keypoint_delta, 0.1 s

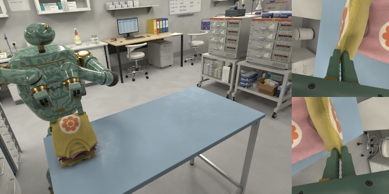R -417 407 678, 42 75 -51, 33 -65 -68, 6. L -319 406 737, 28 76 -59, -39 65 65, 5. Base. Camera 606, -3 43 90, 100 7 0

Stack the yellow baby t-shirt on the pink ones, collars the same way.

R495505507502498497499504503 L495506508502496497499502503 B500500500
